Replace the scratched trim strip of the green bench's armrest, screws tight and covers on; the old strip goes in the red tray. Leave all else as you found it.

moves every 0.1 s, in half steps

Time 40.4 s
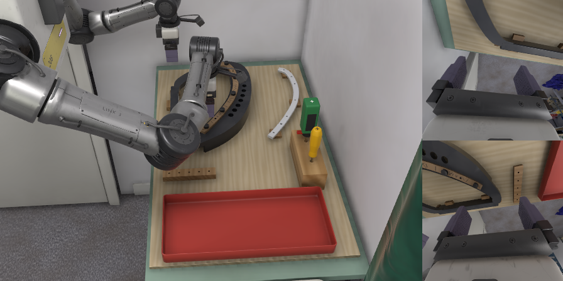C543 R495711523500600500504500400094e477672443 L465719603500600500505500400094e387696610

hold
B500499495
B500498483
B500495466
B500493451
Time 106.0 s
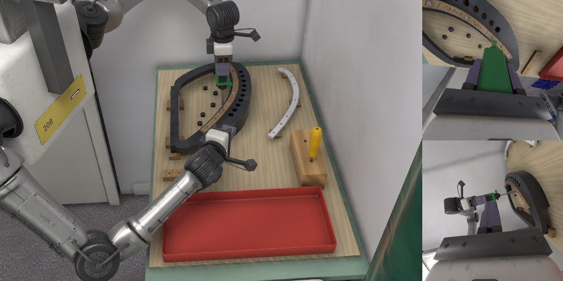C543 R511712497538514592494599487000e430730409 L507706558499600500504500400042e458658624

hold
hold
hold
hold
hold
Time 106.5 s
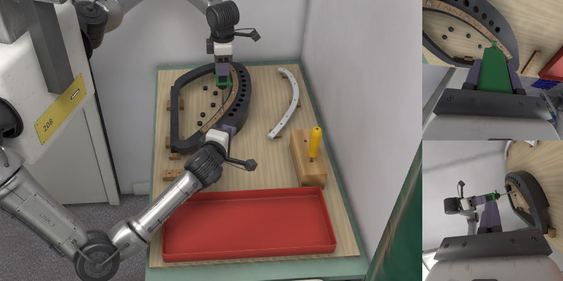C543 R511712497538514592494599487000e430730409 L507706558499600499504500400042e458658624

L498504500
L496488497
L492476488
L488470478
L478480462
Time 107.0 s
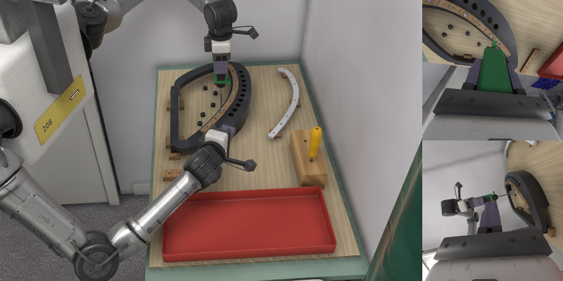C543 R510712497538514592494599487000e430730409 L505702555500600500505500400042e459658623

L468494450
L463500445
L465500445
L468498450
L471498457
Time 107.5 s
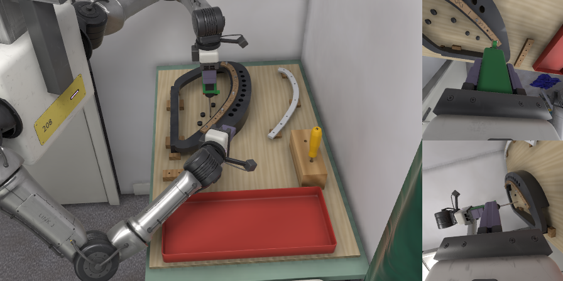C543 R510712497538514592494599487000e430730409 L496702541500600500505500400042e468662618

L482498475
L493500491
hold
hold
L502512500
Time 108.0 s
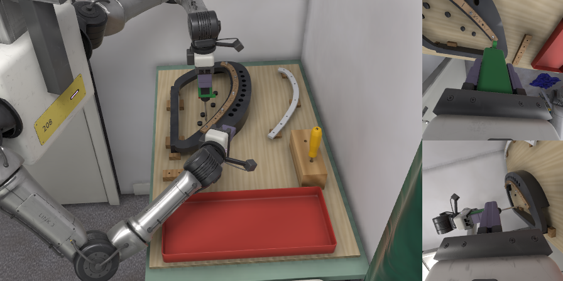C543 R510712497538514592494599487000e430730409 L494702538500600500505500400042e470663616

L502524500
L500524500
L500518500
L500514500
L500512500
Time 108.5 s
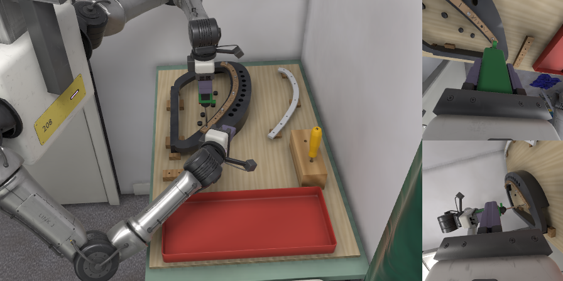C543 R510712497538514592494599487000e430729409 L494707538500600500504500400042e470665616

L498510500
hold
hold
hold
hold
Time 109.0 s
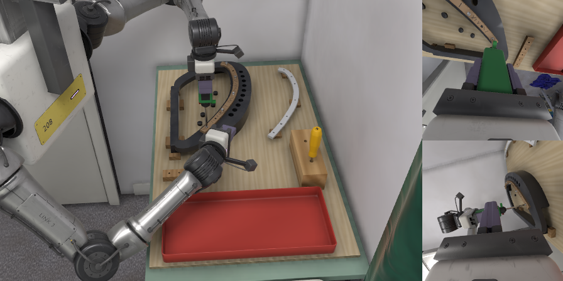C543 R511712497538514592494599487000e430730409 L494707538500600500504500400042e470665616

hold
hold
hold
hold
hold
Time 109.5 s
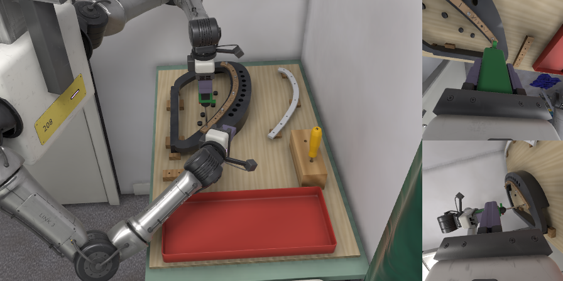C543 R511712497538514592494599487000e430730409 L494707538500600500504500400042e470665616

hold
hold
hold
hold
hold
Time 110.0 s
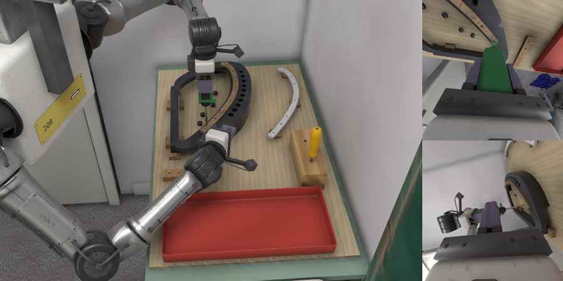C543 R511712497538514592494599487000e430730409 L494707538500600500504500400042e470665616

hold
hold
hold
L498516500
hold
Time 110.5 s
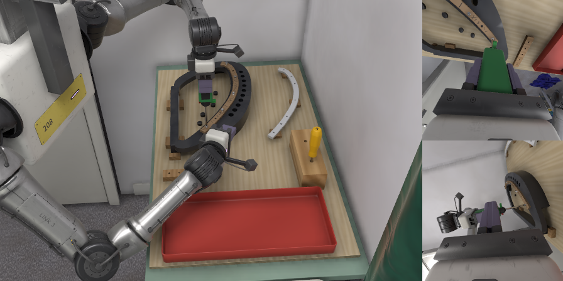C543 R511712497538514592494599487000e430730409 L494706538500600500504500400042e470665616

hold
hold
hold
hold
hold
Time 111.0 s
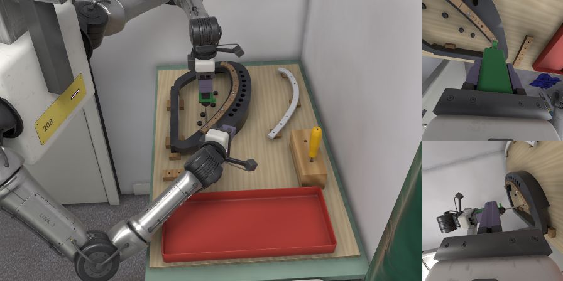C543 R511712497538514592494599487000e430730409 L494706538500600500504500400042e470665616

hold
hold
hold
L498502500
L498486498
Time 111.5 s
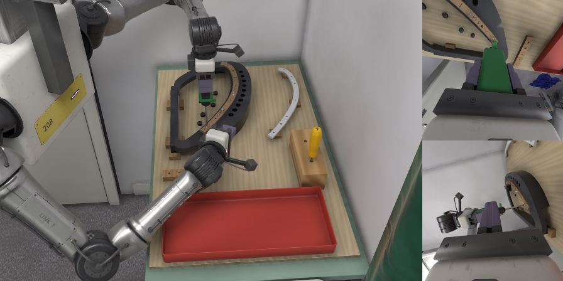C543 R511712497538514592494599487000e430730409 L494706538500600500504500400042e470665616

L504472489500506500500
L510466475500514500500
L518472454500524500500e547506461
L521482439500534500500e560508445
L522488431500538500500
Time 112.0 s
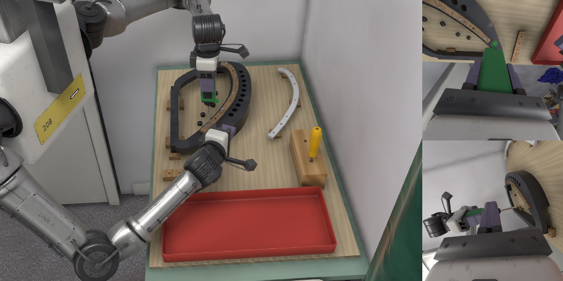C543 R510712497538514592494599487000e430729409 L497700529500600500487500401042e479666608

L520488428500538500500
L511488423500532500500
L502492419500524500500
L490496415500512500500e552504422
L484496418498504500500e545486426
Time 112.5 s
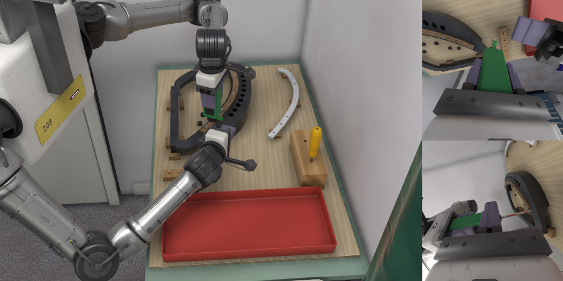C543 R510712497538514592494599487000e430730409 L498698507499600501463500407042e495669587

L493496444e529482450
L511496473
L520498489
L519498493
hold
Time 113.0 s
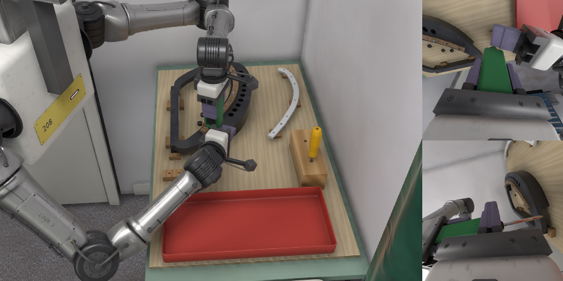C543 R510712497538514591494599487000e430730409 L500697499499600500462500407042e500667579

L504498499
hold
hold
R477496482500498498540 L495500515
R456494458500498498540 L492500535
R439494439500500500540 L514502559501496496500
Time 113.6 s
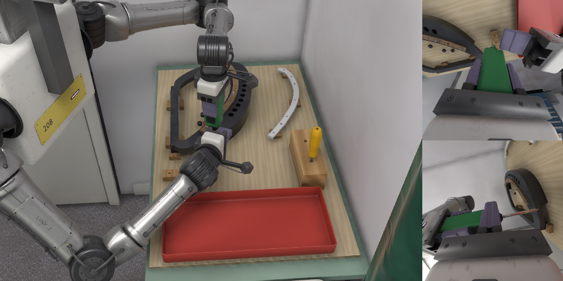C543 R506711493537514592495599487000e426731404 L500697502500600500462499407042e498667582

R433490430500500500540 L543500570500494498500
R433488428500500500540 L578498554500488500500
R433488428500500500540 L601496527500482500500
R434490426500498500540 L608496510500480500500
R432490425500498500535 L608496506500480500500
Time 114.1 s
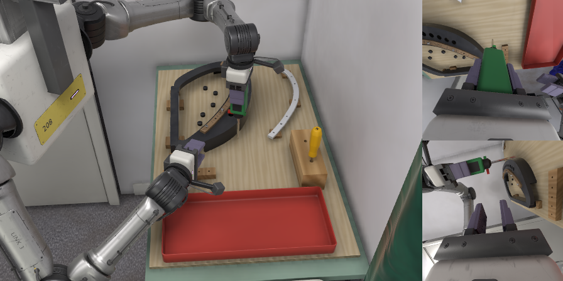C543 R488708473538514592495599487034e409732386 L520698513499600499474499403042e494666590

R431490427 L610496507502480498500e519492469
R433488430 L610496507500480498500e523490461
R433488428 L610496507500480498500e524494455
R435490428 L608498506500480498500e524490451
R442492435 L610498507500480498500
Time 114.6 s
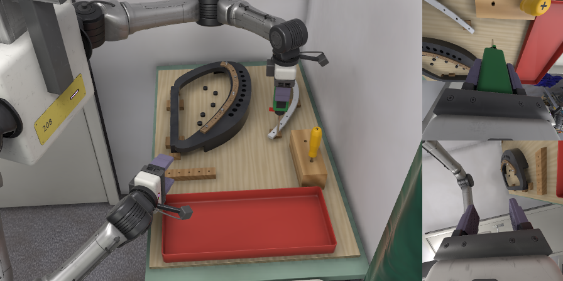C543 R469705453537514592495599487060e388726368 L550698516500600500493500400042e500664579

R452492449 L607498506500480500500
R474494471 L586508505500484500500
R493498491 L559520502500488498500
L530516501
hold
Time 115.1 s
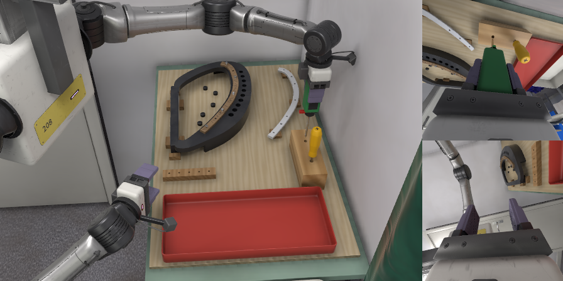C543 R463704446537514592495599487060e379722363 L569701518500600500506500400042e505664566

L501498496
hold
hold
hold
L502510500
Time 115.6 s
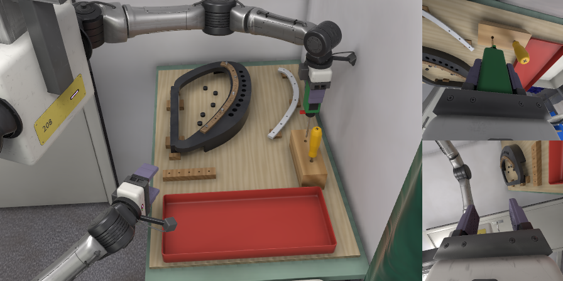C543 R463704446537514592495599487060e379722363 L569701517500600500505500400042e505664566

L502522500
L500530500
L500536500
L500550500
L500562500
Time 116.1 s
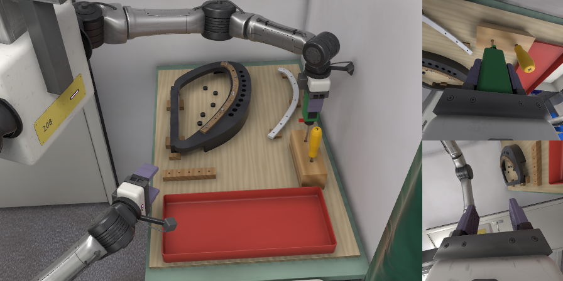C543 R463704446537514592495599487060e379722363 L570711517500600500505500400042e504669566

L500556500
L500542500500500500522
L502520500
hold
hold
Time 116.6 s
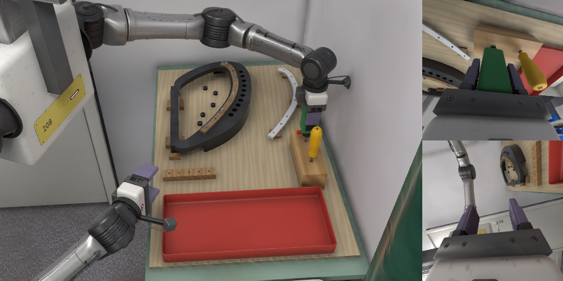C543 R463704446537514592495599487060e379722363 L570720517500600500505500400051e504673565

hold
hold
hold
hold
L480490499500500500506e497490520
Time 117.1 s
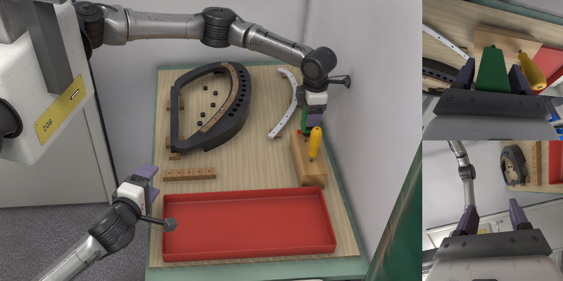C543 R463704446537514592495599487060e379722363 L569720517500600500505500400064e504673565

L458480499500500500460
L428488504500500500460
L405504508500500500460
L397520519500500502460
L400530530500500502460
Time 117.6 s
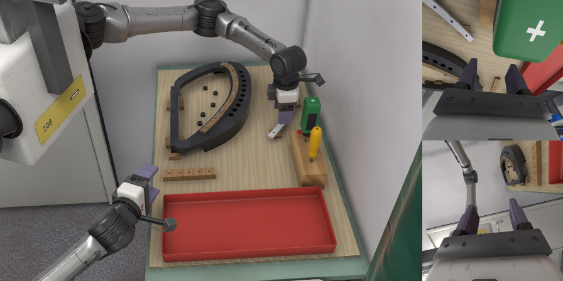C543 R463704446537514592495599487060e379722363 L547720520500600500505500400052e497674582

L403534534500500502466
L405536535e456502568
L403536534
L403536534
L403536536
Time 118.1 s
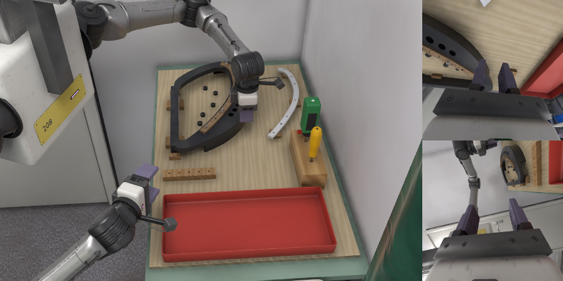C543 R463704446537514592495599487060e379722363 L521730529500600500505500400027e485675600

L403536534
L403534534
L409534533
L427538526
L448538518
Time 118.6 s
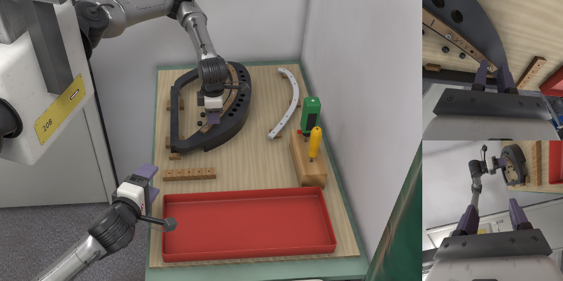C543 R463704446537514592495599487060e379722363 L498739537500600500505500400022e472675612

L474522508500502500500
L494508501
hold
L502500500
L500500500
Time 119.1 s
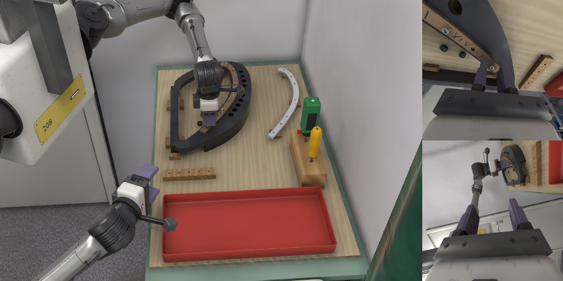C543 R463704446537514592495599487060e379722363 L496741538500600500505500400022e471675613

L500510500
L502520500
L502524500
L500522500
L500514500
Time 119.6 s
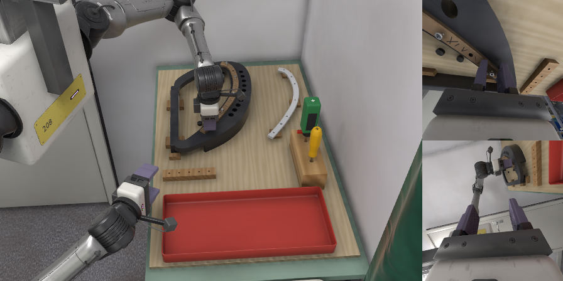C543 R463704446537514592495599487060e379722363 L496746538500600500505500400022e471677612

hold
hold
L500498500500500500478
hold
hold
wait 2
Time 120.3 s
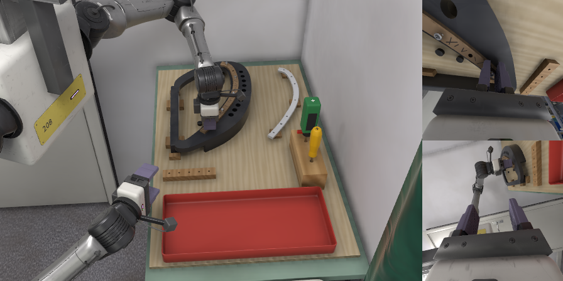C543 R463704446537514592495599487060e379722363 L496746538500600500505500400008e471677612

hold
hold
hold
L500482500
L497464495
L482472475e514496490
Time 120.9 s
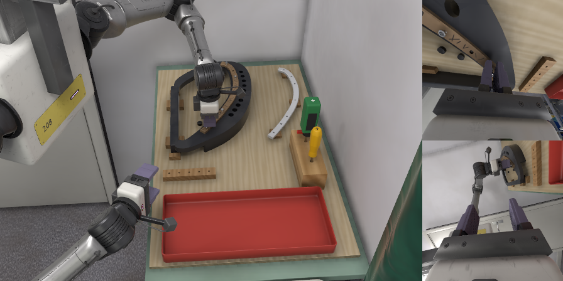C543 R463704446537514592495599487060e379722363 L496742538500600500505500400007e471676613

L464490449e527516474
L450498427e538534456
L439500415e545546441
L438500412e547552429
L438500412e546554421
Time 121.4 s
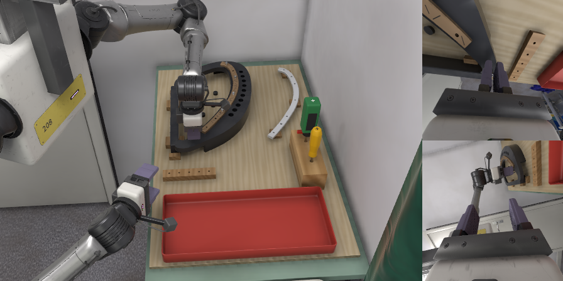C543 R463704446537514592495599487060e379722363 L483741518500600500505500400007e481685600

L437502414
L439506415
L451526431
L464544449
L482546477
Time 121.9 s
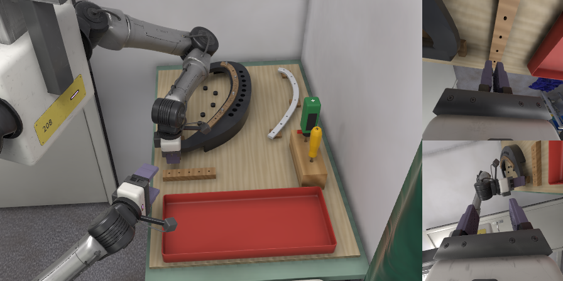C543 R463704446537514592495599487060e379722363 L468746499500600500505500400007e488700578

L495536493
L500520502
hold
hold
hold
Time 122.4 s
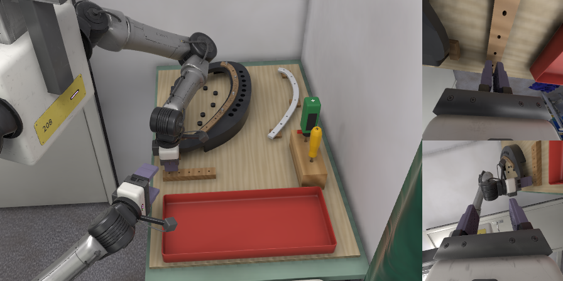C543 R463704446537514592495599487060e379722363 L468751498500600500505500400007e487703577

L502504498
L504510499
L502512498
L500508500
L500504500
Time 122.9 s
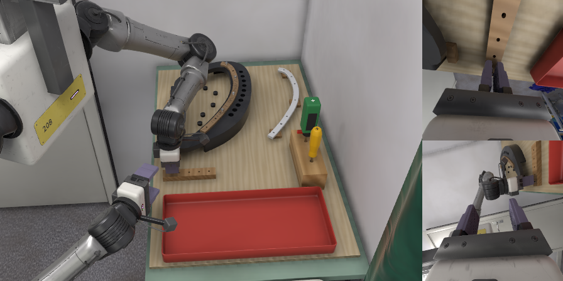C543 R463704446537514592495599487060e379722363 L468753497500600500505500400007e486703577

hold
hold
hold
L498508500
L500516500500500500514
L500514500
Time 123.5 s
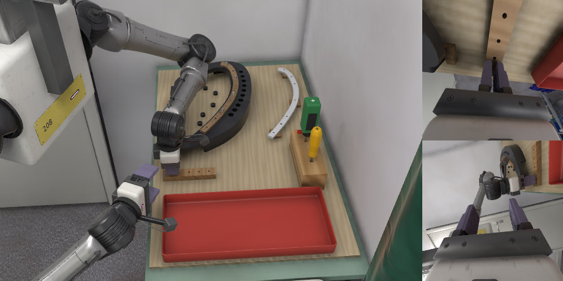C543 R463704446537514592495599487060e379722363 L468755498500600500505500400007e486704577

hold
hold
hold
hold
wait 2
L500472500e513484498
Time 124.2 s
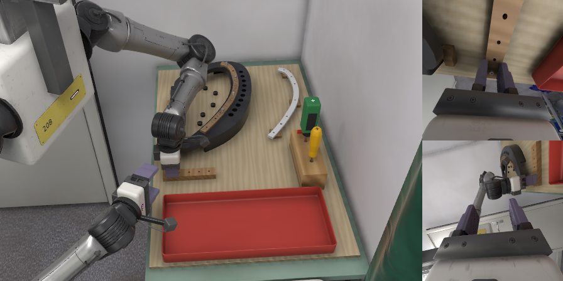C543 R463704446537514592495599487060e379722363 L468756497500600500505500400021e486704577

L503444505
L520438528
L536446553
L550464575
L558484587
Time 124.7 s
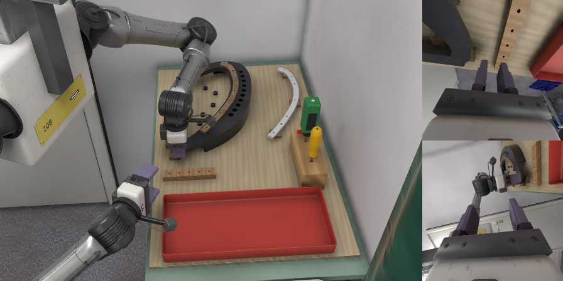C543 R463704446537514592495599487060e379722363 L475742508500600500504500400021e486693589

L560492589
L560494587
L562494588
L562494588e457440562
L560494589
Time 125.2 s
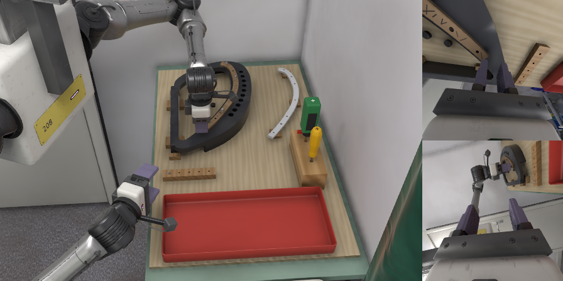C543 R463704446537514592495599487060e379722363 L492740532500600500504500400021e474677610

L560494589
L560494589
L559496585
L549504569
L534514548
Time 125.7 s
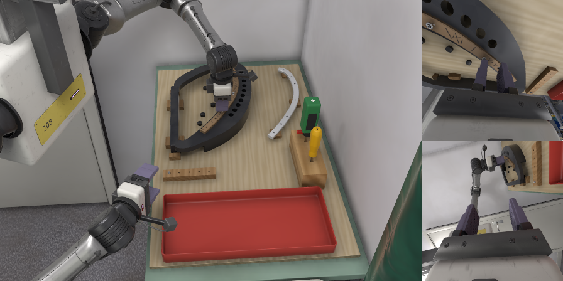C543 R463704447537514592495599487060e379722363 L507740555500600500505500400021e464668619

L518512523
L505504507
L500500500
hold
L500502500
L498510500
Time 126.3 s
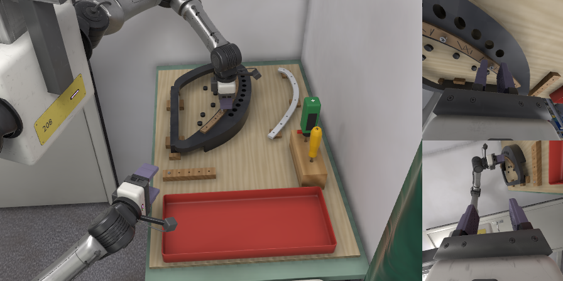C543 R463704446537514592495599487060e379722363 L510741558500600500505500400021e463668620

L498520500
L498526500
L500524500
L500514500
hold
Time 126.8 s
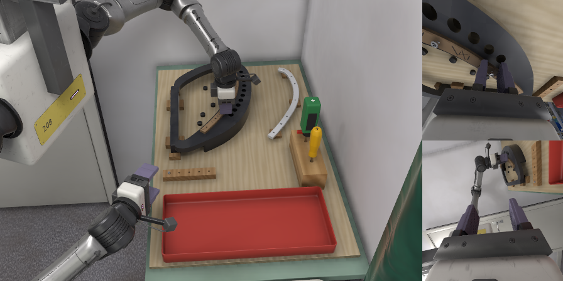C543 R463704446537514592495599487060e379722363 L509747558500600500505500400021e464669619

hold
L500500500500500500478
hold
hold
hold
hold
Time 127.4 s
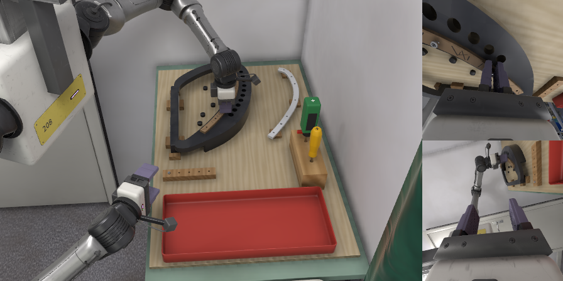C543 R463704446537514592495599487060e379722363 L509747558500600500505500400008e464669619

hold
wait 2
L500480500
L499464496
L486472473
L470490448
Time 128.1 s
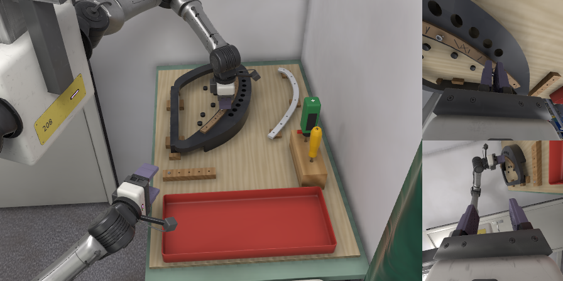C543 R463704447537514592495599487060e379722363 L508741556500600500505500400007e464668619

L458500426
L450500414
L448498410e544532459
L450498410e547534453
L450500410e548540445
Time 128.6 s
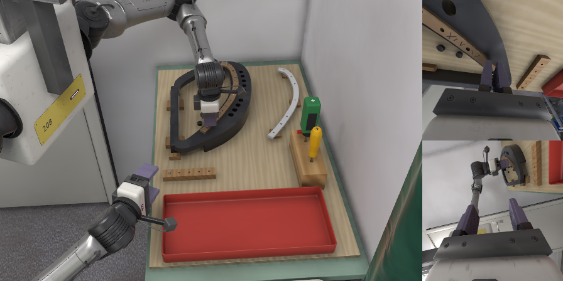C543 R463704446537514592495599487060e379722363 L495741533500600500505500400007e474677610

L448500410
L448498410
L448500410
L450504412
L452510415
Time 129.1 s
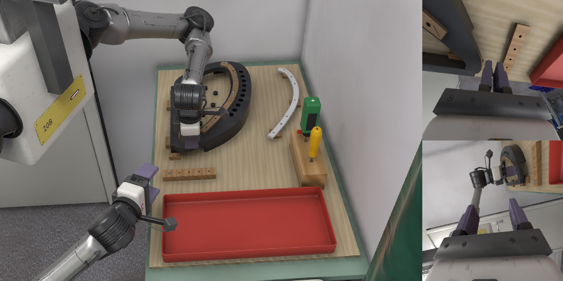C543 R463704446537514592495599487060e379722363 L481741509500600500505500400007e486690590

L461528432e523544427
L473544455e509536449
L487544480
L497534495
L500520500
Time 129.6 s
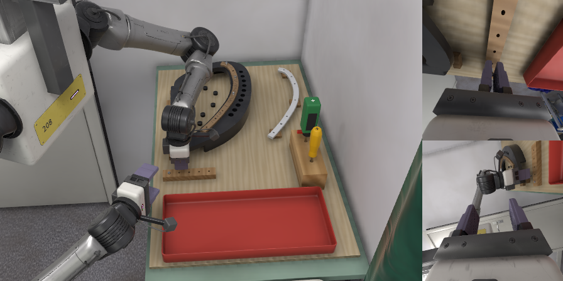C543 R463704446537514592495599487060e379722363 L475751498500600500505500400007e489699578

hold
hold
hold
L502504502
L504510501
